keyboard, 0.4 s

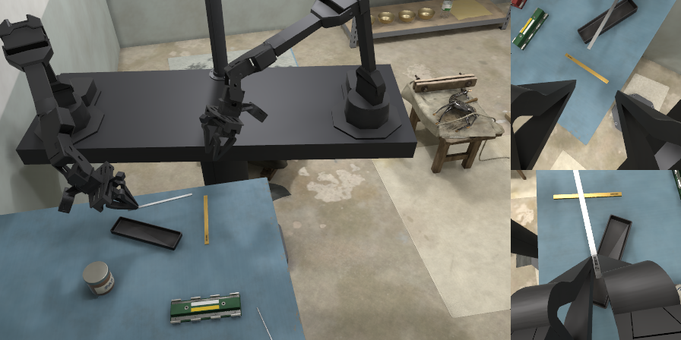R -338 817 696, 56 83 -2, 22 -18 -96, 6. L -141 754 808, -31 84 -44, -45 28 85, 50. Camera 899, -3 71 70, 100 5 0

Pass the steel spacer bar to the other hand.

R> a26 f13 s8 i7 e21 j2 x6 L> d41 r8 w22 e1
